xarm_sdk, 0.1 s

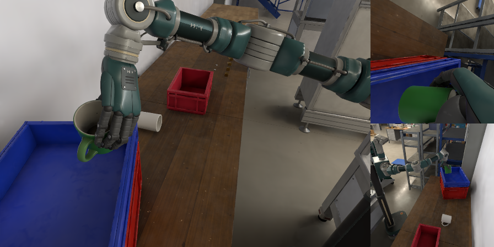R 709 -385 1266, 51 -35 -79, -8 89 -44, 68, tips 16 7 125, 22 88 126, 5 91 126, -12 90 122, -27 92 108. Camera 773 11 1558, -44 -67 -60, -86 51 6
arm.set_servo_cartesian([709.1, -384.9, 1266.4, -150.6, 25.1, -161.4])
arm.set_gripper_position(601)
arm.move_thumb(15.9, 7.0, 124.6)
arm.move_index(21.7, 88.2, 125.6)
arm.move_middle(4.7, 91.4, 125.5)
arm.move_ring(-12.2, 89.7, 121.6)
arm.move_little(-27.4, 92.5, 108.0)

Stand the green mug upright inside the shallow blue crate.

arm.set_servo_cartesian([735.2, -368.4, 1266.6, -156.5, 29.5, -170.6])
arm.set_gripper_position(467)
arm.move_thumb(14.1, 54.0, 112.6)
arm.move_index(20.3, 64.0, 123.3)
arm.move_middle(5.8, 77.2, 124.3)
arm.move_ring(-12.0, 83.2, 121.5)
arm.move_little(-26.0, 91.0, 108.2)
